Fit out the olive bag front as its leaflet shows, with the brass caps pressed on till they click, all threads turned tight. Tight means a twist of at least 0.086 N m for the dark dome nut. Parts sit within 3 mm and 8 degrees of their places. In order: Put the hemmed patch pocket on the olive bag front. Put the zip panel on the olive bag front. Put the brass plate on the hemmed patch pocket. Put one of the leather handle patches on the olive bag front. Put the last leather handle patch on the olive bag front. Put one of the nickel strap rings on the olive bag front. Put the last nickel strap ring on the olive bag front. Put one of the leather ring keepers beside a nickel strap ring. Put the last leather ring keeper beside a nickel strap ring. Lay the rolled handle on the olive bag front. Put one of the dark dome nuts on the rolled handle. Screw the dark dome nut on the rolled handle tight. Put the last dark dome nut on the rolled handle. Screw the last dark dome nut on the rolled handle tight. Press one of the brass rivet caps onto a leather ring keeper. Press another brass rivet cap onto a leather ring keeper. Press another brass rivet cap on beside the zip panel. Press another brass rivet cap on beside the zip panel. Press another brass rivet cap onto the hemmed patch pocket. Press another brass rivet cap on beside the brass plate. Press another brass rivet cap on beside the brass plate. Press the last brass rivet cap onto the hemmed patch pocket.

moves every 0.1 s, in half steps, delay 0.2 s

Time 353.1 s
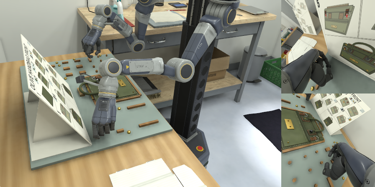C533 R446642548500600500449500414011t517528606i518566608m506543574r490540566l478539559e499644605 L471654417500600500510500599004t517467606i519440608m507456564r490459557l479460552e545619476

L501486539502542499500
L500494553502556499500
L500498562501566502500
L501500564501570502500
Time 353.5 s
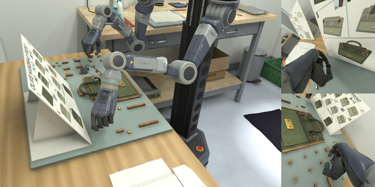C533 R446642548500600500449500414011t517528606i518566608m506543574r490540566l478539559e499645605 L471650422500600500529500596004t517467606i519440608m507455563r490458556l478458551e549622476

L500498562500570500500
L500498562500570500500
L501500564501570502500
L499500564501570502500
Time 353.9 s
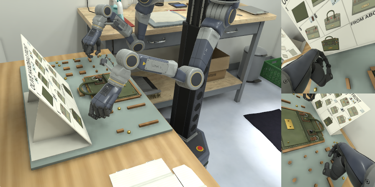C533 R446642548500600500449500414011t517528606i518566608m506543574r490540566l478539559e499645605 L471649435500600500573500568004t517467606i519440608m507455563r490457556l478458551e557629479

L498498563500570500500
L500498562502570499500
L500498562502570499500
L500500562502570499500e492484484
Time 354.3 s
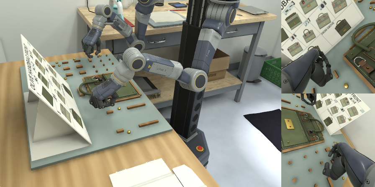C533 R446642548500600500449500414011t517528606i518566608m506543574r490540566l478539559e499645605 L470649449500600500598500521004t517467606i519440608m507455563r490457556l478458551e561631479

L499500564500570500500e488480484
L500500562501570502500
L500498562503570501500
L501498564502570499500
